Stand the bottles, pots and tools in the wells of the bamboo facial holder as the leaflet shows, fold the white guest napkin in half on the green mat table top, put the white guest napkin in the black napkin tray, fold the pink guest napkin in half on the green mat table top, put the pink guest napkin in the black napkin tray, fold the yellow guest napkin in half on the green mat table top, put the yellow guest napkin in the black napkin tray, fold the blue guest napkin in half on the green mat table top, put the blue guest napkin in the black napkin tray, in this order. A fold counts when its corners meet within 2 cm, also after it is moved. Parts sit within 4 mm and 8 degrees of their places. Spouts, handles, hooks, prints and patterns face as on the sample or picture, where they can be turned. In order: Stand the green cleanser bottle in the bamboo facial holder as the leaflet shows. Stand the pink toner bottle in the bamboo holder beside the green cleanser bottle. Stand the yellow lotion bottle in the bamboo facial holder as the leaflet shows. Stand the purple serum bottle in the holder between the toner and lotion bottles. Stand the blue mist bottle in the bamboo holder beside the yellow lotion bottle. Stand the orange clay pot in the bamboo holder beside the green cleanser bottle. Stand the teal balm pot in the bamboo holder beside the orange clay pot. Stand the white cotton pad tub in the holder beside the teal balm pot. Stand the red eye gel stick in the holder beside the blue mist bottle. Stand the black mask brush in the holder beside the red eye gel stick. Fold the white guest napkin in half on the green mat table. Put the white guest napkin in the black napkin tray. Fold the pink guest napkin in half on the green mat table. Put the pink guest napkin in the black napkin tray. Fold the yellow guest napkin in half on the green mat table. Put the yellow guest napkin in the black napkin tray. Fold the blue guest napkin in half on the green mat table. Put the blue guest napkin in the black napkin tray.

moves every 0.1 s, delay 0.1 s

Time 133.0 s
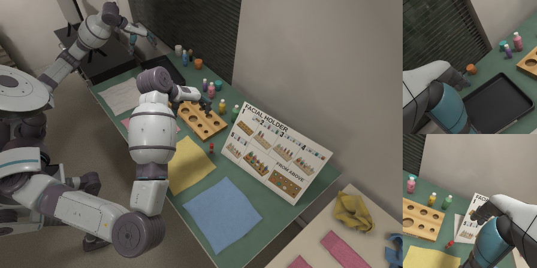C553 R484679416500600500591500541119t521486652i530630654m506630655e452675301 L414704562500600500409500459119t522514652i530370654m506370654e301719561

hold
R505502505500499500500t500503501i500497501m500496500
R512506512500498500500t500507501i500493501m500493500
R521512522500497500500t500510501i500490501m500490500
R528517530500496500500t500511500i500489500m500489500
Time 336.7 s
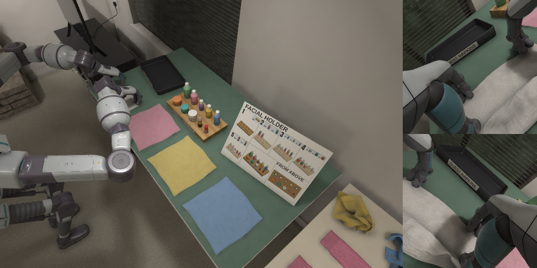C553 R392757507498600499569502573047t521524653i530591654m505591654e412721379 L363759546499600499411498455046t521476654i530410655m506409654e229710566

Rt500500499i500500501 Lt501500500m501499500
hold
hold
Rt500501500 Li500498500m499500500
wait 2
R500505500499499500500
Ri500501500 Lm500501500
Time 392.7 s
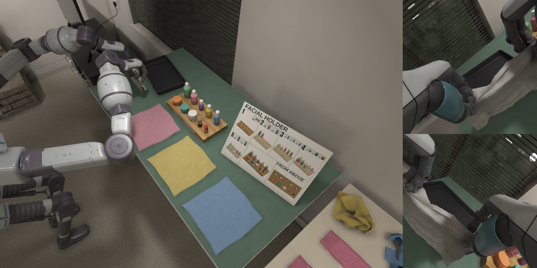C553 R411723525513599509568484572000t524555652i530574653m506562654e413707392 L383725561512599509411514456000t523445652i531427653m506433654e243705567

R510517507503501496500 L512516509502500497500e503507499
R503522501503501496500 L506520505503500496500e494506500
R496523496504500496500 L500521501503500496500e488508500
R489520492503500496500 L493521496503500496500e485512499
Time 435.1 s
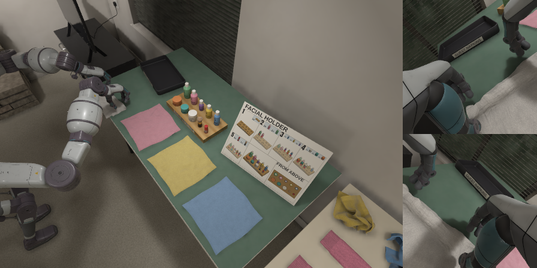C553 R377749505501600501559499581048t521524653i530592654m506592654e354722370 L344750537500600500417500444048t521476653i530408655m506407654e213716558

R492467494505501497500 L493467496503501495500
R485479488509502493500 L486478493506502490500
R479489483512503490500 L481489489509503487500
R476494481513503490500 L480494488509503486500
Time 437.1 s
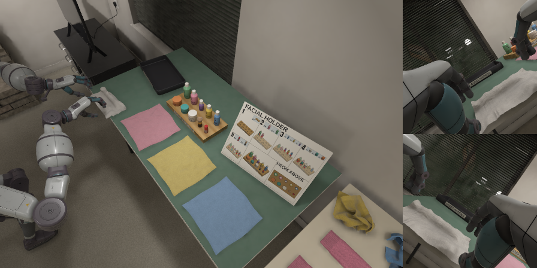C553 R353747486540582542556442559048t521524653i530592654m506592654e346739336 L324748525551582526426557463048t521476653i530408655m506407654e177728561

R502529502e494511496 L502529502
R505522504 L505522503
R507514506 L508514505
R506506505 L507506505
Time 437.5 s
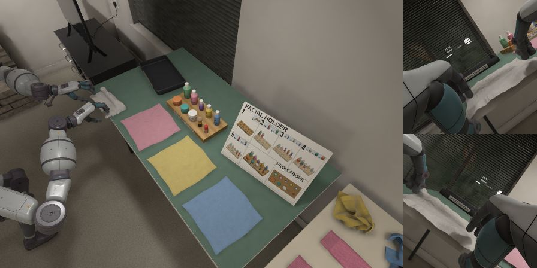C553 R355758488540581542556442559048t521524653i530592654m506592654e343744336 L326759526551582526427557463048t521476653i530408655m506407654e177734559

hold
hold
hold
hold
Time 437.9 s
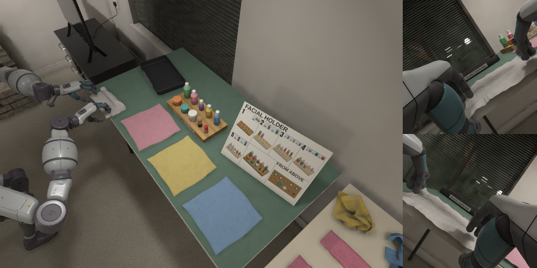C553 R355758488540581542556442559048t521524653i530592654m506592654e343744336 L326760526551582526427557463048t521476653i530408655m506407654e177734559

R502501502t500503500i500499500m500499500 L502501501t500498500i500502500m500501500
R504501503t500506500i500496500m500496500 L504502503t500494500i500505500m500504500
R505501504t500506500 L505502503e503498501
R505501503t500505499i500496500m500496500 L504502503i500505500m500504500
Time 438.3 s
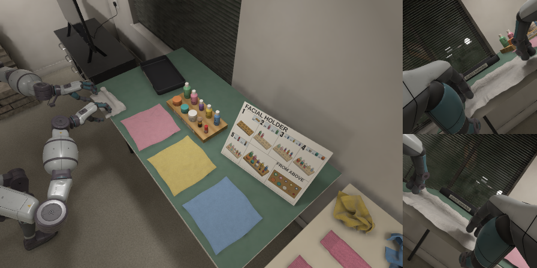C553 R356759489540582542556442559042t521527653i530590654m506590654e343744336 L327760527551582526426557463043t521473653i530411655m506410654e178735559

R504502503t500505499i500496500m500496500 L503501503t500496500i500505500m500504500
R504502502t500504500i500496500m500496500 L503501503i500505500m500504500
Ri500496500m500496500 Lt500496500i500505500m500504500
Rt500502500i500496500m500496500 Lt500496500i500505500m500504500
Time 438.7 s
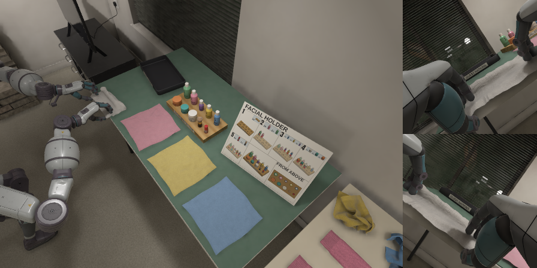C553 R358759490540582542556442559031t522533653i530585654m506584654e343744337 L329761528551582526426557463032t522468653i530418655m506415654e179734559

Rt500503500i500496500m500496500 Lt500496500i500505500m500504500
Rt500504500i500496500m500496500 Lt500496500i500505500m500504500
Ri500496500m500496500 Lt500496500i500505500m500504500
Rt500504500i500496500m500496500 Lt500496500i500505500m500504500
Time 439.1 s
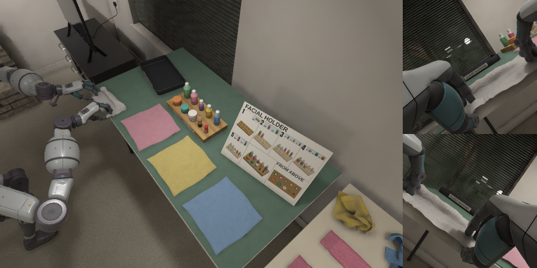C553 R358759490540582542556442559023t522537653i530580654m506580654e343744337 L329761528551582526427557463022t522464653i530424655m506420654e179734559

Rt500504500i500496500m500496500 Lt500496500i500505500m500504500
Rt499504500i500496500m500496500 Lt500496500i500505500m500504500
Rt499504500i500496500m500496500 Lt499496500i500506500m500504500
Rt500504500i500496500m500496500 Lt499496500i500506500m500504500
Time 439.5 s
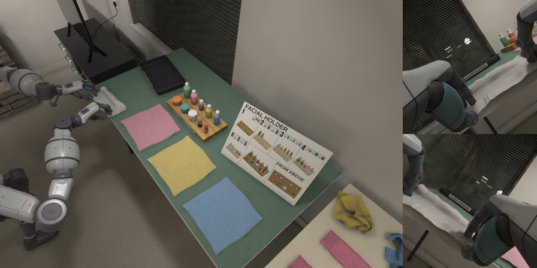C553 R358759490540582542556442559013t521541653i530575654m506575654e343744337 L329761528551582526427557463011t522459653i530430655m506425654e179734559

Rt500504500i500496500m500496500 Lt500495500i500506500m500504500
Rt500504500i500495500m500496500 Lt500495500i500506499m500505500
Rt500504500i500495500m500495500 Lt500495500i500507499m500505500
Rt500505500i500495500m500495500 Lt500495500m500505500
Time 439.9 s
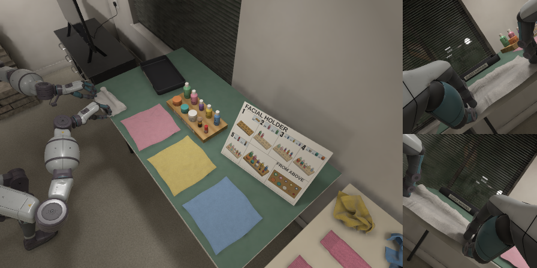C553 R358759490540581542556442559006t522545653i530571655m506571655e343744337 L329760528551582526427557463003t521455653i530434655m506429654e179734559

Rt500505500i500494500m500494500 Lt500494500i500504499m500505500
Rt500505500i500494500m500494500 Lt500494499i500502499m500505500
R501501501t499505499i500494499m500494499 Lt500493499m500505500
Rt499506500i500494499m500499499 Lt500496499m500505500
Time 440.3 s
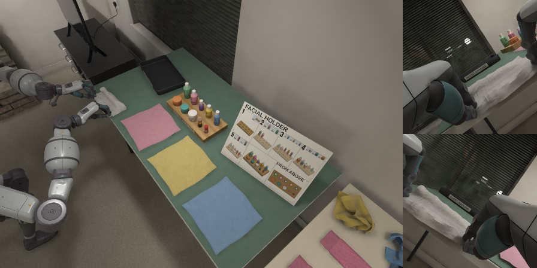C553 R358759490540581542556442559000t522549654i530566656m506567656e343744337 L329760528551582526427557463000t521452654i530438655m506435655e179734559

Rt500506498i500495498m500496498 Lt501488496i500507497m500503498
Rt500508497i500494498m500496498 Lt502479492i499512495m500505496
Rm500496499 Lt504472489i499516493m501508495
hold
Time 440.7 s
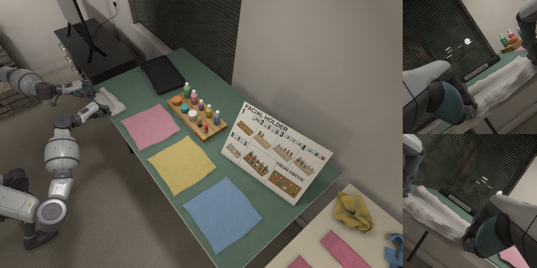C553 R358759490540581542556442559000t521551653i530564655m505565655e343744337 L329760528551582526427557463000t519450654i530440654m506438653e179734559

Rt501507498i499494498 Lm501506497
hold
Li496511495
hold
Lt506476491
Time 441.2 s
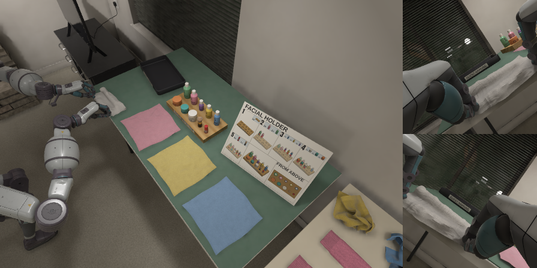C553 R358759490540581542556442559000t520551653i530563655m505564655e343744337 L329760528551582526427557463000t518448653i532444653m506438654e179734559

hold
hold
R501501500 L501501501
R501494500 L501494501i500513494
R501486500 L501486500
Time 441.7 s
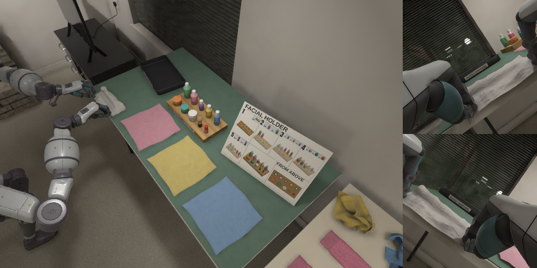C553 R358759490540581542556442559000t520551653i530563655m505564655e343744337 L329760528551582526426557463000t516448653i529442653m506437654e179734559

R500480500t502508498e506489502 L500479500
R500479500t502509498i499494498m501497499e506488502 L499479500i495508496
R500481500t502510497i499493497m501497498e505490502 L500481500
R500486500t502511497i499492497m501496498 L500486500i496509496
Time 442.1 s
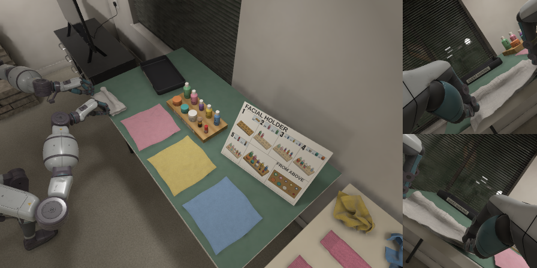C553 R358751490540581542556442559000t520551653i530563655m506564655e345740338 L329752528551582526426557463000t517446653i531443653m506436654e180730561

R500493500t502512496i500491497m500495498 L500492500t505502501i501494501m499500500
R500497500t503512496 Li502494501
Rt503513495i500490496m500495497 Lt506502500
Rt503515495i499489496m501494497 Lt505498499i501498500m500502499
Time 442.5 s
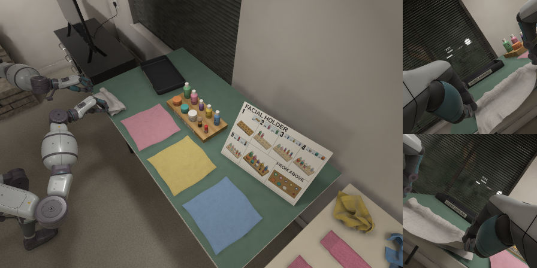C553 R358748490540582542556442559000t520552653i530563655m506563655e346739339 L329749528551582526427557463000t516447653i529440653m505435655e180729561

Lt504498499
Rt503516494i498489495 Lt503498499i501500500m501501500
Rt503517494i498488495m500494497
Rt503518494
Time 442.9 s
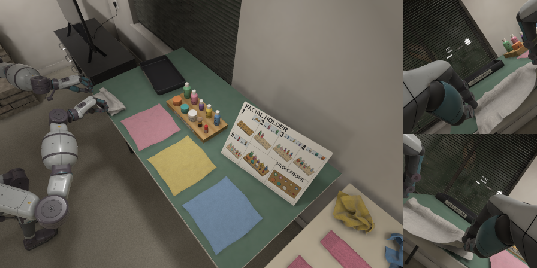C553 R358748490540581542556442559000t520552653i530562655m506563655e346739339 L329750528551582526427557463000t518448652i531437654m505435654e180730561

Rt504519493i500486495
Rt504520493m501494497
R499503499502500498500i499485494m501493497 L497502497501500497500t502505500i501494501m500495500
R497507497505500496500t504521492i498485494 L492503493503500494500t501518502i500481503m500483501
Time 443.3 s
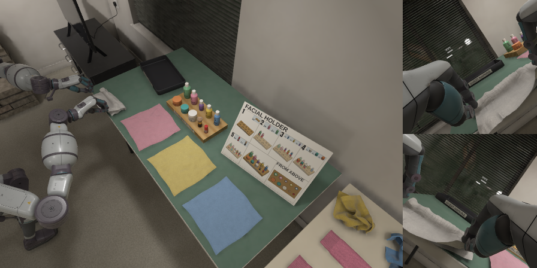C553 R358748490541581543555441559000t520553653i531562655m506563655e346740338 L328750528552581526427558464000t519449652i531436654m506435654e179730561

R495512495508500493500t504522491m501492496 L486506488505500491500t501526501i501470502m500477500e485514495
R493514494510500491500t504523491i498484493 L483507485507500488500t500524500i499479500m500483499e482518493
R492517494511500490500t504524490i497484493 L484515485507500487500t501515499i499487498m500487499e481524490
R492517494511499489500 L487521488507500486500t501506500m500493500e482528487
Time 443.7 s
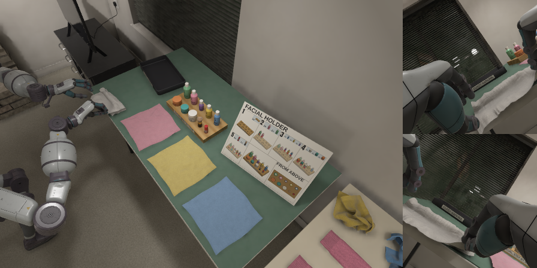C553 R356753489548572550550430552000t519553653i530562655m506562655e342746334 L323752524562572531435569468041t520473653i531410656m506414654e174735559

R493516495511499490500 L492525493507500487500
R494514495510500491500i493489495 L496525496506500488500i499500500
R495512496508500493500 L499521498505500491500
R497509497506500494500 L500516499504500493500
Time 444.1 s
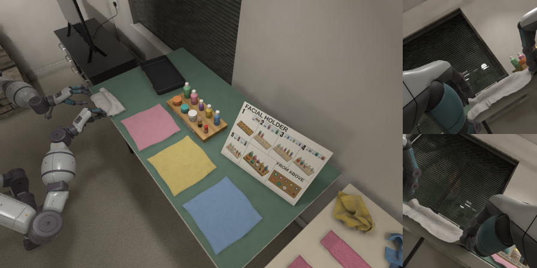C553 R354758487557556560539417541000t518557652i531561654m506564656e333757328 L321761521574557537449582475049t521477653i530407655m506408654e167748553

R498505499i498484493 L500509499
L500504499
hold
Ri497485493m501489494
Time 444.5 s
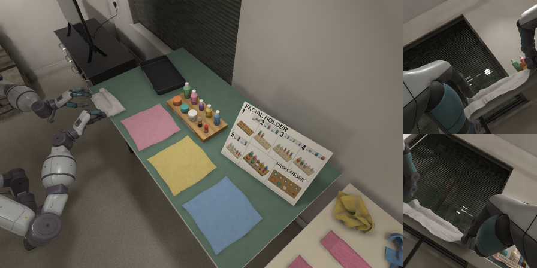C553 R353759486558553562536415538000t519557651i532560654m506565656e331759327 L321763521576553538452585476049t521477653i530408655m506408654e166750552

Ri496486494
Rt505518492i495488494m501490494
Rt504504497i495501499m501500497
Rt503480502i499518502m500516499
